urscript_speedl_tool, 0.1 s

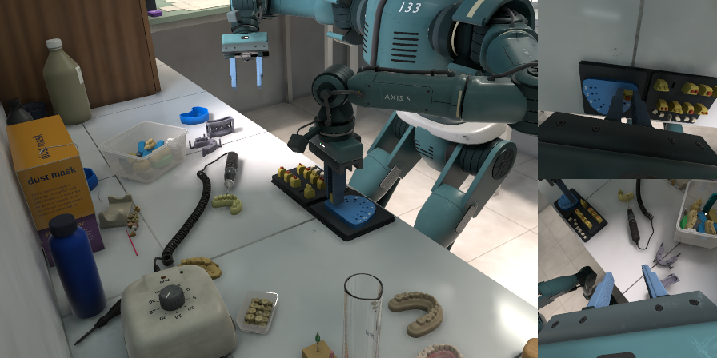R -76 373 1132, -1 77 -63, -100 0 1, 50. L 94 475 768, 1 100 0, -40 0 91, 15. Base. Camera 515, -3 49 87, 100 6 0

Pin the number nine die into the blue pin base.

speedl(in_tool([0.000, 0.000, 0.000, 0.00, 0.00, 0.00]), a=5) # right
rq_move(140) # right
speedl(in_tool([0.000, 0.000, 0.012, 0.00, 0.00, 0.00]), a=5) # left
rq_move(255) # left
set_base([0.000, 0.000, 0.00])
